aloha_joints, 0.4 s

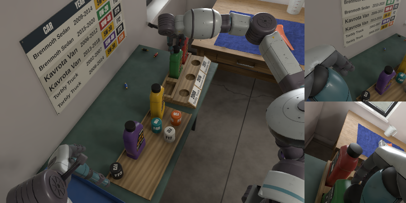R joints 151 39 -110 77 -103 113 -60, 857 -383 244, 0 -2 -100, -4 -100 2, 43, tips 22 25 153, 30 89 155, 6 89 155. L joints 133 74 -49 87 -66 100 -156, 618 476 467, -19 -48 -86, -97 24 8, 119, tips 21 14 152, 30 -130 154, 6 -130 154. Torso joints 281. Camera 250 640 1132, 41 -52 -75, -82 -58 -4
[2.322, 1.289, -0.856, 1.518, -1.151, 1.750, -2.717, 1.00, 0.021, 0.014, 0.152, 0.030, -0.130, 0.154, 0.006, -0.130, 0.154, 2.639, 0.683, -1.914, 1.351, -1.799, 1.970, -1.043, 0.36, 0.022, 0.025, 0.153, 0.030, 0.089, 0.155, 0.006, 0.089, 0.155, 0.281]

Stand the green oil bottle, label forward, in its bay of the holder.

[2.323, 1.289, -0.855, 1.519, -1.150, 1.750, -2.717, 1.00, 0.021, 0.013, 0.152, 0.030, -0.130, 0.154, 0.006, -0.130, 0.154, 2.677, 0.679, -1.896, 1.369, -1.800, 1.981, -1.102, 0.56, 0.022, 0.013, 0.153, 0.030, 0.102, 0.154, 0.006, 0.102, 0.154, 0.281]
